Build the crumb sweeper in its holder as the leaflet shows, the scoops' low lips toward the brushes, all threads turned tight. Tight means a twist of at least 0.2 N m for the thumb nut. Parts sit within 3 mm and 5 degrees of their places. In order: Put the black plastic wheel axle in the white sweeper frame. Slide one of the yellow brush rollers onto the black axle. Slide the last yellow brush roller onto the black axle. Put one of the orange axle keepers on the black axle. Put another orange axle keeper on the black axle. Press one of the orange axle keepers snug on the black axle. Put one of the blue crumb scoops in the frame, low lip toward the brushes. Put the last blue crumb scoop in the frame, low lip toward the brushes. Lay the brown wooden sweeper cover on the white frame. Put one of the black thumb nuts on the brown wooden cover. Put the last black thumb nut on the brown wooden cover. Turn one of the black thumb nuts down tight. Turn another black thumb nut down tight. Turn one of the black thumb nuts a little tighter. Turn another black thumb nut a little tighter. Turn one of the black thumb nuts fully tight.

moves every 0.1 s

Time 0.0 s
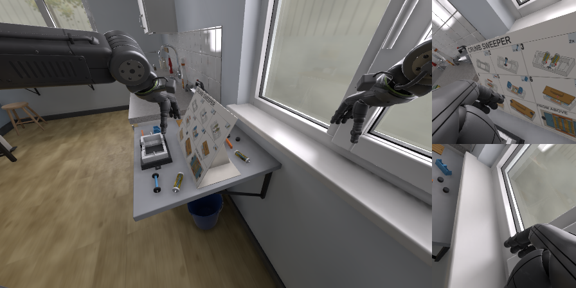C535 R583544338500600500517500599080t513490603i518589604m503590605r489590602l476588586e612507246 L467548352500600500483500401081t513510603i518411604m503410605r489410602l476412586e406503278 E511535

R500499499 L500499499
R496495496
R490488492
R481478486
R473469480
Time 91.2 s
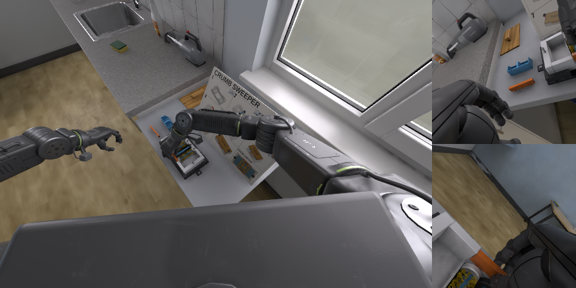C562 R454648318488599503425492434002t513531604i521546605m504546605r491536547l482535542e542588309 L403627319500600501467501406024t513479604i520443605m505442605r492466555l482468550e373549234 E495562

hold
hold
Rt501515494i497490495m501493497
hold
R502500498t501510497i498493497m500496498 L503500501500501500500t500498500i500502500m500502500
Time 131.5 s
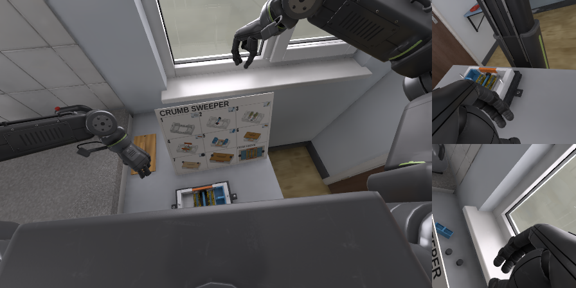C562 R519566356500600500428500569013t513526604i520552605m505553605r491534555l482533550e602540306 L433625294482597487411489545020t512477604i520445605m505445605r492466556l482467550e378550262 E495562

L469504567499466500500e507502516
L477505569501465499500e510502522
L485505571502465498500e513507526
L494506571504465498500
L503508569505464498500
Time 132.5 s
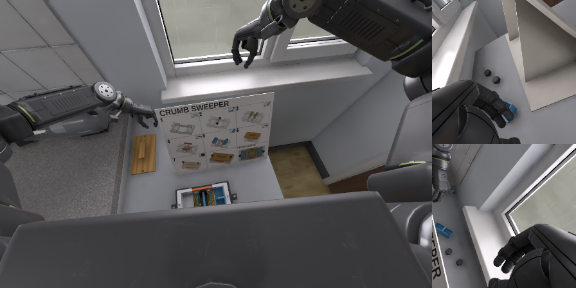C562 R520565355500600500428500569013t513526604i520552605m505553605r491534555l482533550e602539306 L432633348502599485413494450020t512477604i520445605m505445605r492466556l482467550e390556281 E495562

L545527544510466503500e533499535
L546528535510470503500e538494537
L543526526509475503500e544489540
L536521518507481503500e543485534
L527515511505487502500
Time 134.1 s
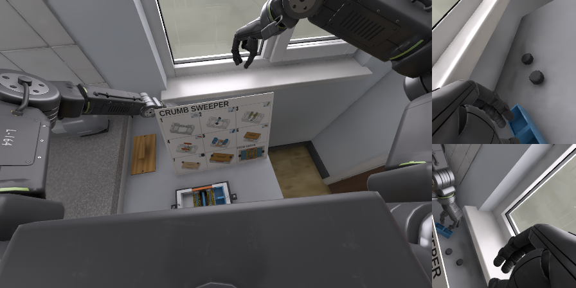C562 R519566355500600500428500569013t513526604i520552605m505553605r491534555l482533550e602539306 L452647365500600500445500416020t512477604i520445605m505445605r492466556l482467550e410552300 E495562

hold
hold
L501500497
hold
hold
L502505497
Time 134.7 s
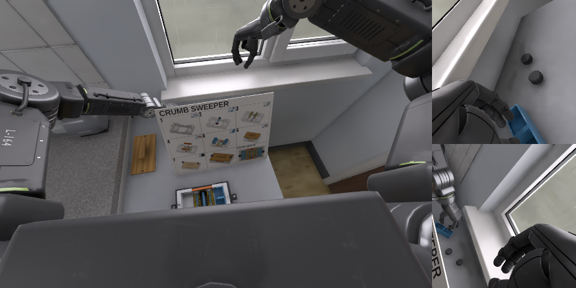C562 R519566355500600500428500569013t513526604i520552605m505553605r491534555l482533550e602539306 L452647365500600500445500416020t512477604i520445605m505445605r492466556l482467550e409552300 E495562

L503511497501500500500e500516498
L503516497e500522497
L502517497e500521496
L501514498e502518498
L500510498e501514498
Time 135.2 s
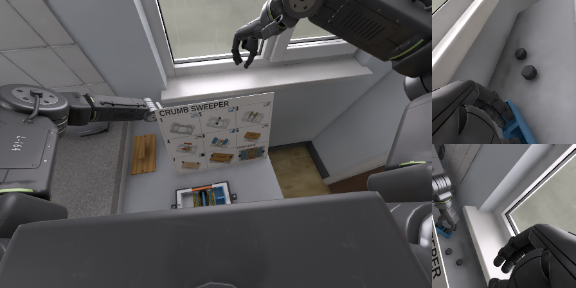C562 R519565355500600500428500569013t513526604i520552605m505553605r491534555l482533550e602539306 L453653365500600500445500416020t512477604i520445605m505445605r492466556l482467550e409558299 E495562

hold
hold
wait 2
Lt500495500i500504500m500505500
hold
Li500505500m500506500
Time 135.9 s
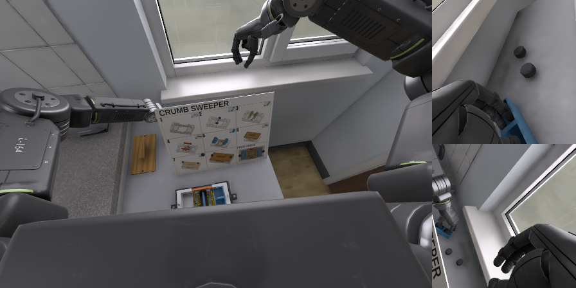C562 R519565355500600500428500569013t513526604i520552605m505553605r492534555l482533550e602539306 L453653365500600500445500416014t512474604i520447605m505448606r492466556l482467550e409560298 E495562

Lt500496500i500505500m500506500
Lt500496500i500505500m500506500
Li500505500m500506499
Lt500496500i500505500m500505499
Lt500501500i500505500m500501499
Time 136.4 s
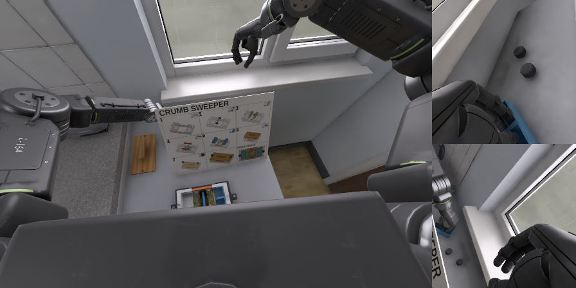C562 R519565355500600500428500569013t513526604i520552605m505553605r491534555l482533550e602539306 L453653365500600500445500416004t512471605i520454606m505455606r492466556l482467550e409560298 E495562

Lt500496499i499501499m500502499
Lt501491497i499502498m500504498r500500498l500500499
Lt501486496i498503498m500505498l501500498
Li499504498m500506497r500500497
L501497497t501488496i499505498l501500498
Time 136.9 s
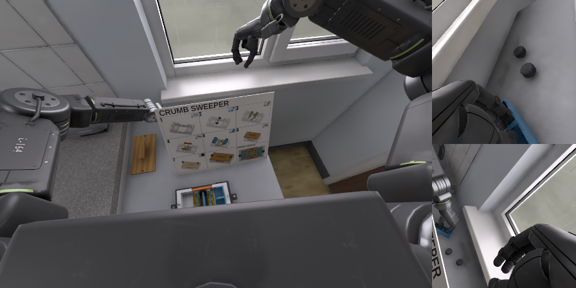C562 R519565355500600500428500569013t513526604i520552605m505553605r491534555l482533550e602539306 L453653365500600500445500416002t513469604i520454605m506455605r492466554l482467549e409560298 E495562

L501494497i499506498r500500498l500500498
L495491493500503501500r500500498e491496494
L484491484498510503500r500500498l500500498e481500487
L474491471498518505500e468502476
L467491457499525506500r500500498l500499498e459501467
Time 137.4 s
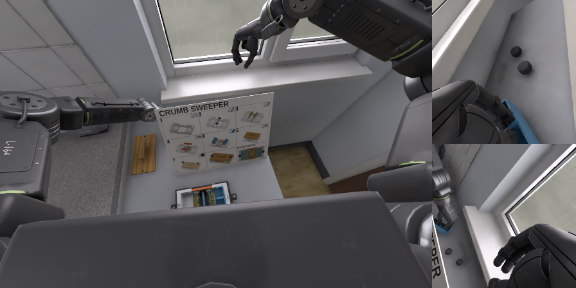C562 R519566355500600500428500569013t513526604i520552605m505553605r492534555l482533550e601539306 L448651361497600499439497421002t513469604i520454605m506455605r492466551l482467546e404560294 E495562

L466489448502530506500e454499458
L468487442505532506500e455498454
L473485440508533505500r500499498l500499498e457495450
L477484438509534503500e461497447
L482483438509534501500e466498446
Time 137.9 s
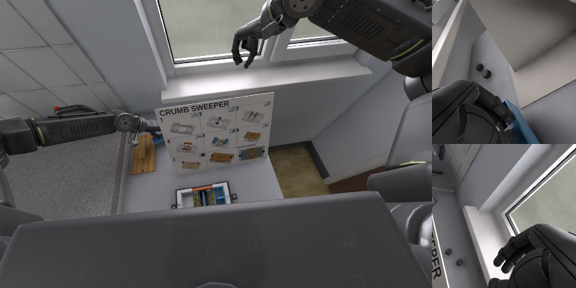C562 R520565355500600500428500569013t513526604i520552605m505553605r492534555l482533550e602539306 L436646339490599510411496454002t513469604i520454605m506455605r492466548l482465543e386558276 E495562

L487482438509534499500e471498446
L492480439509534498500i499505498m498507497r500499499e476496448
L496479440509534496500e481495452
L501477441507535495500
L505475443505535494500
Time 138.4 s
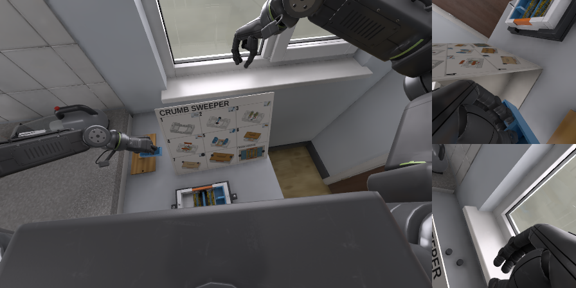C562 R520565355500600500428500569013t513526604i520552605m505553605r492534555l482533550e602539306 L433638315501597525400501500002t513469604i520454605m504456606r492465547l482465543e376555254 E495562

L510473445503536494500
L515473446502536494500
L520472449500536494500
L524471451498536495500
L528471454495536497500
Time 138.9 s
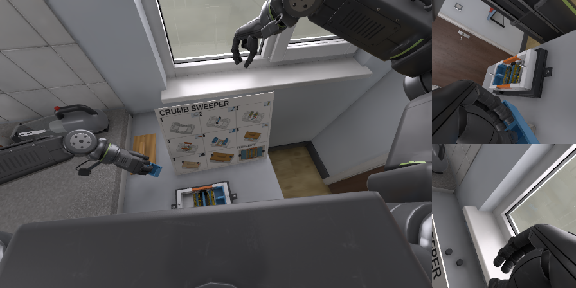C562 R519565356500600500428500569013t513526604i520552605m505553605r491534555l482533550e602539307 L440627294521595523413508549002t513469604i520455605m504456606r492465547l482465543e374553244 E495562

L533472456494536500500
L537474459493535503500e508502536
L541477462493534505500e513500551
L545483466492533508500e523502569
L548490470493532511500e534504582
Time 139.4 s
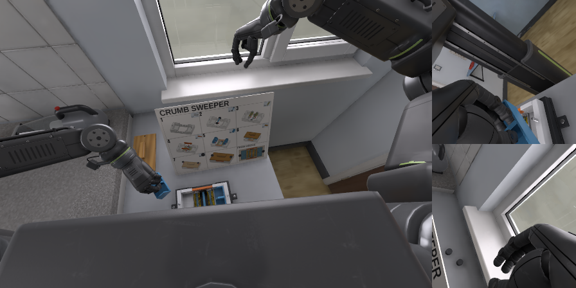C562 R519565356500600500428500569013t513526604i520552605m505553605r491534555l482533550e602539307 L456617277525597503446511583002t513469604i520454605m504456606r492465547l482465543e377553258 E495562

L549505474494530513500
L547523478496527515500
L540539484498522513500
L530548489499515510500
L518548493500509506500
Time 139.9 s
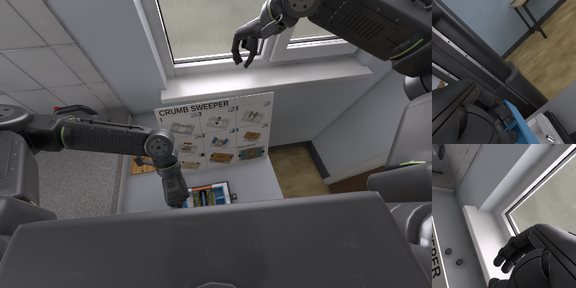C562 R519565355500600500428500569013t513526604i520552605m505553605r491534555l482533550e601539306 L473626269505599491477510597002t513469604i520454605m504456606r492465547l482465543e399562290 E495562

L509542495e524524511
L502531497e513515504
L500517498
hold
Lt500488496m501506497r499499500
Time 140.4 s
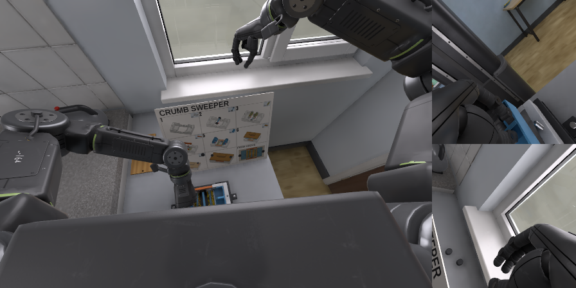C562 R519565355500600500428500569013t513526604i520552605m505553605r491534555l482533550e602539306 L475639268502600490480510597002t513469604i520454605m504456606r492465547l482465543e405568293 E495562

L500500499501500500500
hold
hold
L500500500500501499500
L499501500499504497500
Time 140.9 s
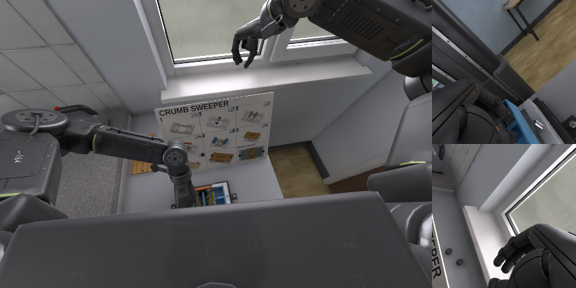C562 R519565355500600500428500569013t513526604i520552605m505553605r491534555l482533550e601539306 L475639268502600491480509598002t513469604i520455605m506456606r491464547l482465543e405568293 E495562

L498502501498507496500
L498504500498506496500
L499506500
L499505500
L499504501
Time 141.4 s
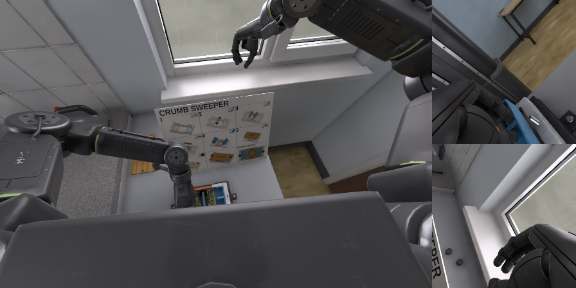C562 R519565355500600500428500569013t513526604i520552605m505553605r491534555l482533550e601539306 L475641269506599489487512598002t513469604i520455605m506456606r491464547l482465543e405570293 E495562

L500504500501500500500
L500505499503500500500
L500506497505500501500
L500506496506500501500
L499507496506500501500
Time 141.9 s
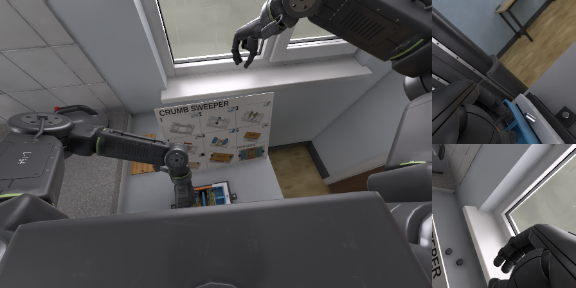C562 R519565355500600500428500569013t513526604i520552605m505553605r491534555l482533550e601539306 L475643269505600493487508599002t513469604i520455605m506456606r491464547l482465543e406570293 E495562

L498507497505500501500
L498507498
L499506498
L500507498
L500507498
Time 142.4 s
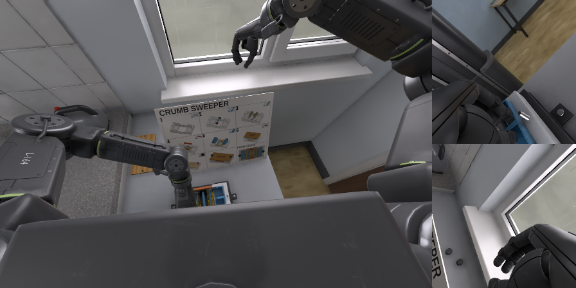C562 R519565355500600500428500569013t513526604i520552605m505553605r491534555l482533550e601539306 L474646268504600497487504599002t513469604i520455605m506456606r491464547l482465543e406571292 E495562

L500507499
L500507499
L500506499i499504499
L500506499
hold
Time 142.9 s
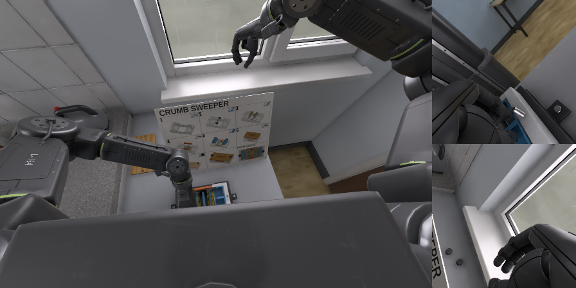C562 R519565355500600500428500569013t513526604i520552605m505553605r491534555l482533550e601539306 L474649268504600497487503599002t513469604i520454605m506455606r491464547l482465543e407573292 E495562

hold
L499501499
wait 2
Lt500492498i499503499m499505498
Lt500498500i500501500m500501500
Lt500501500i500499500m500499500
Lt500501500i500498500m500498500
Lt500502500i500498500m500498500
L500500499t500502500i500497500m500497500
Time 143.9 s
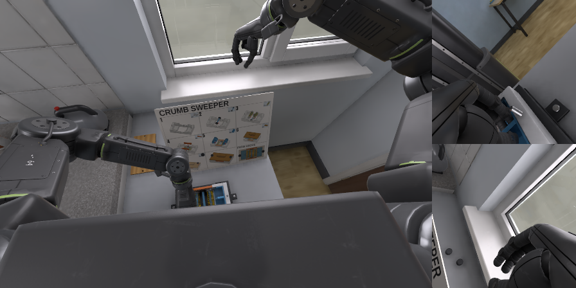C562 R519565355500600500428500569013t513526604i520552605m505553605r491534555l482533550e601539306 L474649268504600497487503599006t512471605i520452606m506453606r491464547l482465543e407573292 E495562

Lt500507500i500492500m500491500r500500501l500500501
Li500492500r500500503l500500503
Lt500504500r500501503l500501502
Lm499497500r500502505l501502504
Lr500501503l500501503
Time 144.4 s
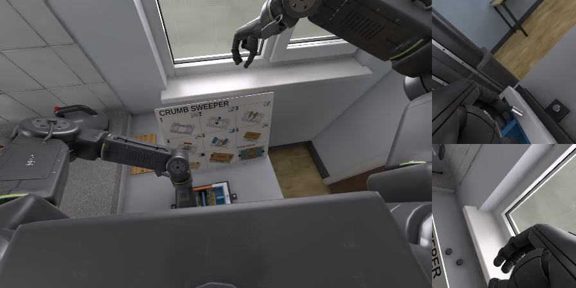C562 R519565355500600500428500569013t513526604i520552605m505553605r492534555l482533550e601539306 L474649268504600497487503599020t512477605i520444606m506444606r491466551l482467546e407573292 E495562

Lr500500503
Lr500500502l500500501
Ll501500501
L500499499
L500496499r500500501l501500501
L500493499r500500501l500500501
L499489499
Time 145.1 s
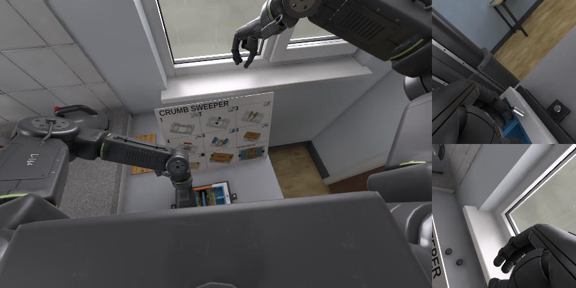C562 R519565355500600500428500569013t513526604i520552605m505553605r491534555l482533550e601539306 L474648268504600497487503599021t512477605i520444606m505444606r491466554l482467549e407573292 E495562

L499484499
L498474500500499500500r500501501e493483502
L496462503501497500500
L490451509501492499500
L482446516501486498500
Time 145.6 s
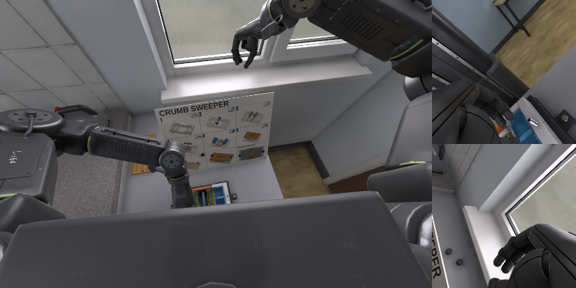C562 R519566355500600500428500569013t513526604i520552605m505553605r492534555l482533550e601539306 L473637270504600498483502599021t512477605i520444606m505444606r491467556l482467550e402566292 E495562

L472450524501478497500
L465460531501472496500
L460473536502468496500
L458484538502467496500
L458494539503466497500
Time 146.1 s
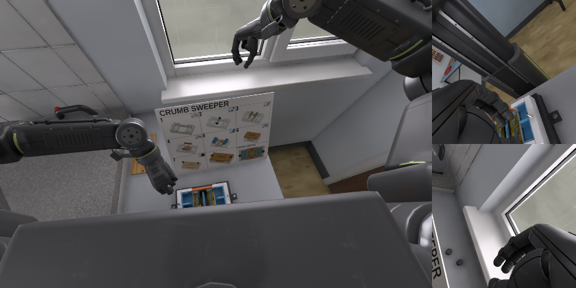C562 R519566355500600500428500569013t513526604i520552605m505553605r492534555l482533550e602539306 L460621282510599503448502586021t512477605i520444606m505444606r491467556l482467550e383554272 E495562

L458501538503466497500
L459507538504466498500
L459510538504466498500
L459514538505466499500e491495474
L459518538505466499500e493497478
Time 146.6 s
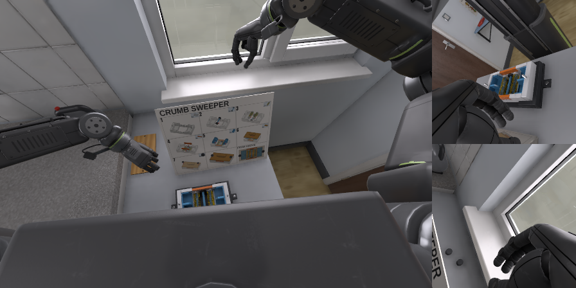C562 R519566355500600500428500569013t513526604i520552605m505553605r491534555l482533550e602539306 L443624298510599512414502552021t512477605i520444606m505444606r491467556l482467550e376553255 E495562

L459521538506466499500
L459524538506466500500
L459528538506466501500
L461531537505467501500
L465533533505470501500
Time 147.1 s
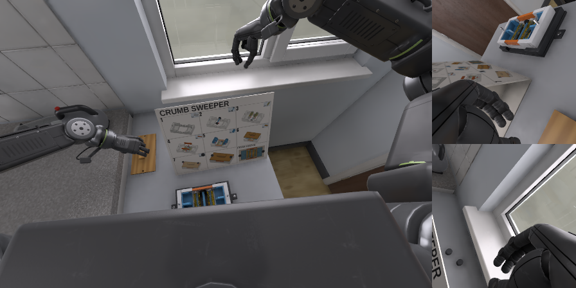C562 R519566355500600500428500569013t513526604i520552605m505553605r491534555l482533550e602539306 L425634315502598522400501506021t512477605i520444606m505444606r491467556l482467550e375554251 E495562

L471532528504475501500
L480529520503482501500
L488523512502489501500
L495514505
hold
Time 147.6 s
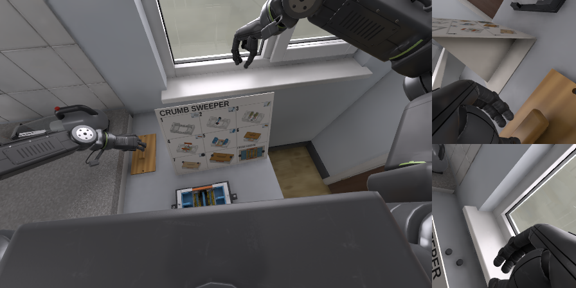C562 R520566355500600500428500569013t513526604i520552605m505553605r491534555l482533550e602539306 L416645323496597525402500482021t512477605i520444606m505444606r491467556l482467550e376558253 E495562

L500502499501499501500
L501500499
hold
hold
hold
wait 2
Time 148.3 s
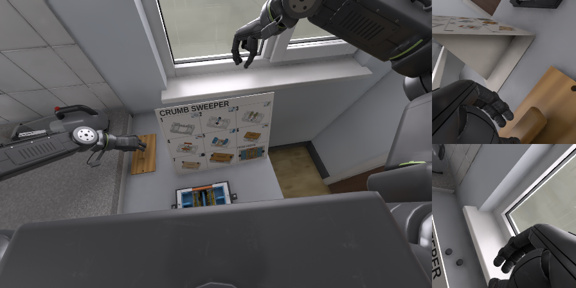C562 R519566355500600500428500569013t513526604i520552605m505553605r491534555l482533550e602539306 L416646323495597525402500481021t512477605i520444606m505444606r491467556l482467550e376558254 E495562

L501499501
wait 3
L501499499
hold
hold
L501501499t500505500i500495500m500495500
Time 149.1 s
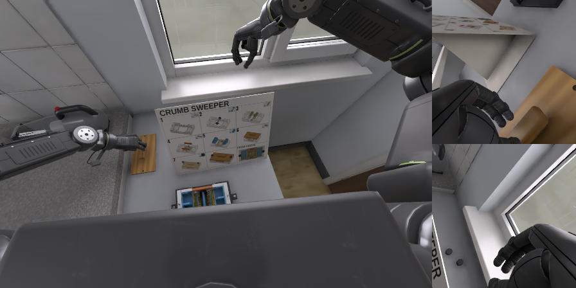C562 R519566355500600500428500569013t513526604i520552605m505553605r492534555l482533550e602539306 L416646323495597525402500481021t512477605i520444606m505444606r491467556l482467550e377558254 E495562

L502503499t500509500i500491500m500491500
L502506499
L502509500500501499500
L501512501m500499499
L500513502
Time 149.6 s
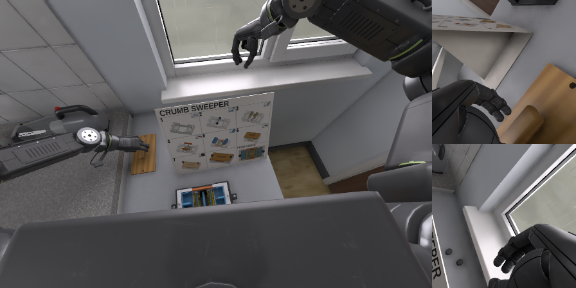C562 R519566355500600500428500569013t513526604i520552605m505553605r492534555l482533550e602539306 L417649324496597525402500481038t512486605i520435606m505436605r491467556l482467550e377560255 E495562

L500511502501500500500e504505510
L500509502e503503508
L500505501e502502505
hold
hold
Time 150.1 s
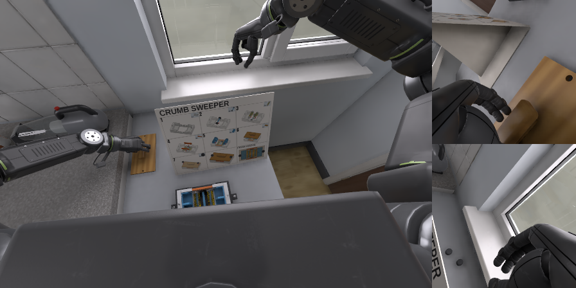C562 R519565355500600500428500569013t513526604i520552605m505553605r491534555l482533550e602539306 L416652325496596526402500481038t512486605i520435606m505436605r491467556l482467550e378562257 E495562

hold
Lt500497500i500502500l501501501
Lt500493500i500506500m500504501
hold
Lt500494500i500506500m500505500
Lt500494500i500507500m500506500
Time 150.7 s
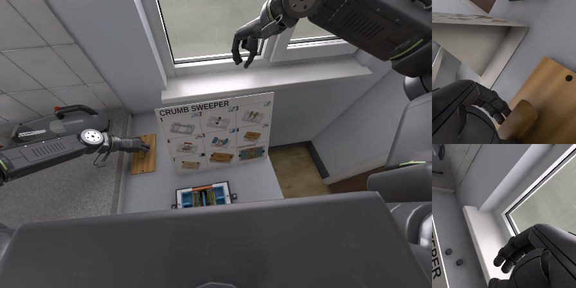C562 R520565355500600500428500569013t513526604i520552605m505553605r491534555l482533550e602539306 L416652325496596526402500481026t512479605i520442606m505440606r491467556l482468550e378562257 E495562

Lt500499500i500507500m500506500
Li500502500m500506500
Lt501495499i499504499m500501499
Lt501486497i499505498m500503498r500499498l500499499
Lt502479494i499509497m500505497r500500497l500500498
Lt502478493i499510497m500508497
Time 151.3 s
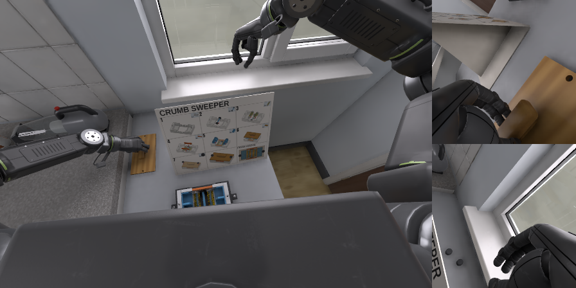C562 R520565355500600500428500569013t513526604i520552605m505553605r491534555l482533550e602539306 L416652325496596526402500481021t512478605i520444606m506444605r491466554l482467549e378562257 E495562

L501497499i499511497r500500497l501500498
L501492499l501500498
L501480498r500500498
L501466497500501500500m499509497r500500498l500500498
L502450493499503500500
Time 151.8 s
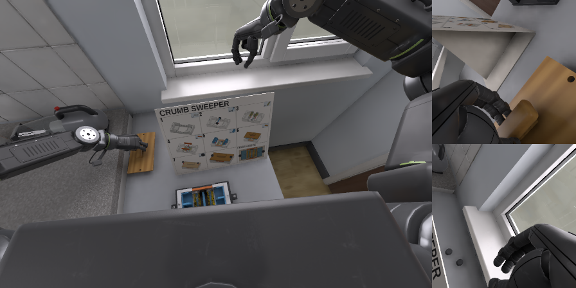C562 R520565355500600500428500569013t513526604i520552605m505553605r491534555l482533550e602539306 L417645324496596526402500482021t512477605i521444606m506443605r492467551l482467546e377559255 E495562

L503439488499506499500
L505434479498510498500t502481494r500500498l500499498
L508435470497515498500
L512442460496521497500
L516450451496525496500
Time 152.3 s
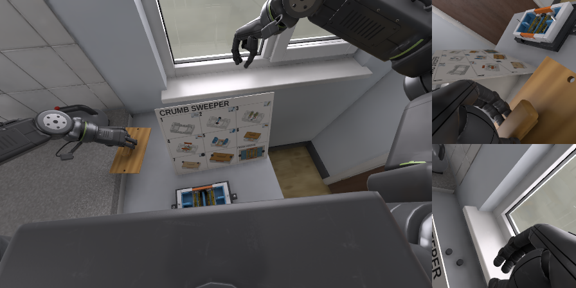C562 R520565355500600500428500569013t513526604i520552605m505553605r491534555l482533550e602539306 L420620314502597523400502500021t512477605i521444606m506443605r492467549l482466544e374550243 E495562

L521462444495530495500t503481494r500499499l500499499
L526473438495533495500
L533486437495535495500
L538496439496536495500
L544505443497536496500r500499499
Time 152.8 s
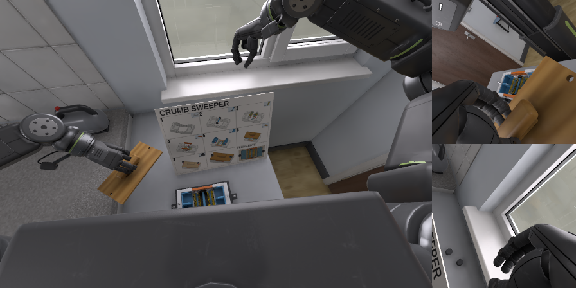C562 R519565356500600500428500569013t513526604i520552605m505553605r492534555l482533550e602539307 L432612290517598514411509545021t513477605i521444606m506444605r492466548l482465543e373548235 E495562

L549512448498535496500
L555517454499534497500e505510544
L560521461500533497500
L563523468501532498500
L566524475503530499500
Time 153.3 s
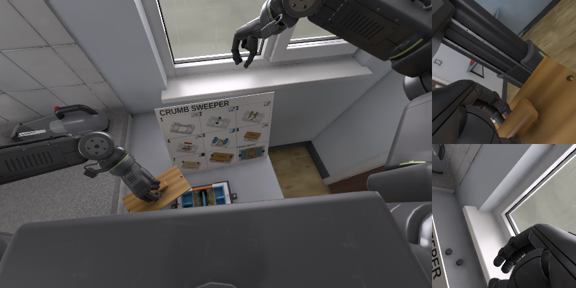C562 R519565356500600500428500569013t513526604i520552605m505553605r491534555l482533550e602539307 L456620274524597504441511580021t513477605i521444606m506444605r492465547l482465543e375553252 E495562

L568524482504529499500
L570523488506527498500e556530587
L568521493507524498500
L562518497507521498500
L551515499506517499500
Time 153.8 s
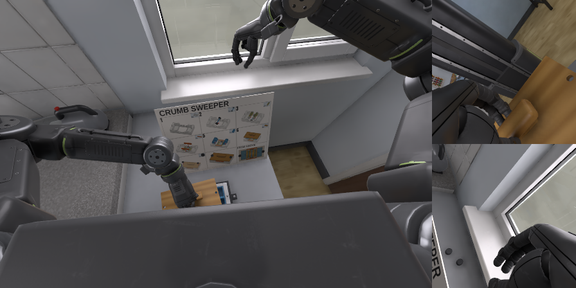C562 R519566355500600500428500569013t513526604i520552605m505553605r491534555l482533550e601539306 L482630271525597503473504596021t513477605i521444606m506444605r492465547l482465543e395565285 E495562

L539512500505513499500
L524507500504508499500
L512503500
hold
L501500499
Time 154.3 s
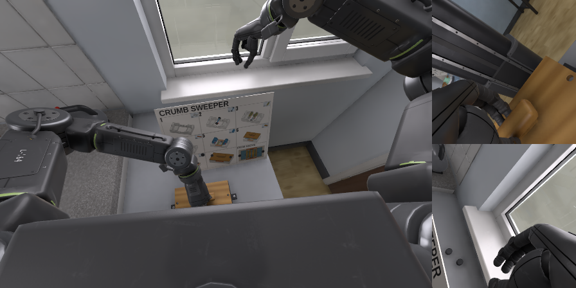C562 R519566355500600500428500569013t513526604i520552605m505553605r491534555l482533550e601539306 L490633272526596504482501598021t513477605i521444606m506444605r492465547l482465543e407569294 E495562

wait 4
L499500498
hold
hold
L499499499
hold
hold
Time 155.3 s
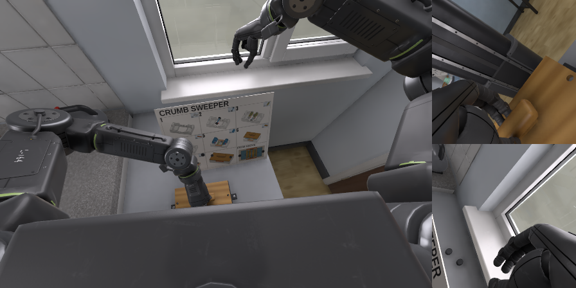C562 R519566355500600500428500569013t513526604i520552605m505553605r491534555l482533550e601539306 L490633271526596504482501598021t513477605i521444606m506444605r492465547l482465543e407569294 E495562

L499501499
L499503499500499500500
L499505499
L499505499
hold
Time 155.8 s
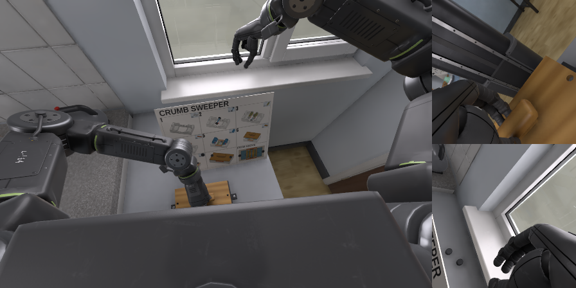C562 R519566355500600500428500569013t513526604i520552605m505553605r491534555l482533550e601539306 L490634272526596504481501598021t513477605i521444606m506444605r492465547l482465543e407570294 E495562

hold
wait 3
L499500499501500501500
L500501499
L500503499
L500504499
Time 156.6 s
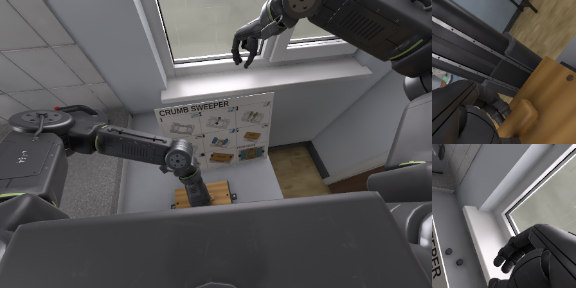C562 R519566355500600500428500569013t513526604i520552605m505553605r491534555l482533550e601539306 L490635272525597505481500598021t513477605i521444606m506444605r492465547l482465543e407570294 E495562

L500505499
L499506499
L499506499
L500506499
L500505499
